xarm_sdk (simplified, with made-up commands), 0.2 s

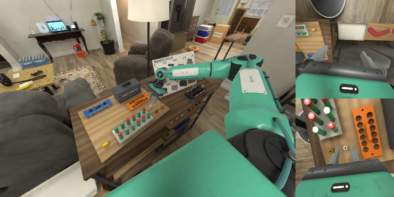R 556 -292 74, -6 38 -92, 99 15 0, 35. L 405 350 366, 0 0 -100, 0 100 0, 110. Base. Head -28 45. Camera 126 -38 598, 63 -33 -71, -46 -89 0
right.set_servo_cartesian([555.9, -291.9, 74.0, -179.7, -22.5, 98.5])
right.set_gripper_position(269)
left.set_servo_cartesian([404.7, 349.5, 366.3, -179.9, -0.1, -180.0])
left.set_gripper_position(850)
base.move(0.0, 0.0, 0.0)
head.move(-27.5, 45.0)

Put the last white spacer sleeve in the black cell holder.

right.set_servo_cartesian([555.5, -292.2, 56.2, -179.7, -22.5, 98.5])
left.set_servo_cartesian([404.6, 349.4, 366.4, -179.9, -0.1, -180.0])
head.move(-27.4, 45.0)
